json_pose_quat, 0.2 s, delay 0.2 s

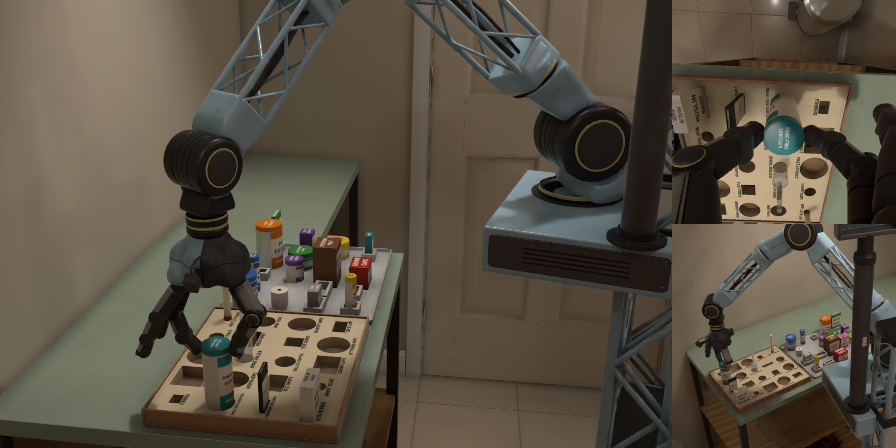R 491 554 133, 0 0 -100, 97 24 0, 39, tips 0 -32 175, 30 100 174, 0 30 178, -30 100 174. Camera -118 1474 717, 38 -86 -34, -91 -40 -1
{"arm": {"position": [0.491, 0.554, 0.133], "rotation": [0.000, 0.615, 0.788, 0.000], "gripper": 0.039, "thumb": [0.000, -0.032, 0.175], "index": [0.030, 0.100, 0.174], "middle": [0.000, 0.030, 0.178], "ring": [-0.030, 0.100, 0.174]}}

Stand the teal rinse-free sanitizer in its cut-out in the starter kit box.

{"arm": {"position": [0.491, 0.554, 0.122], "gripper": 0.024, "thumb": [0.000, -0.024, 0.174], "middle": [0.000, 0.018, 0.174]}}
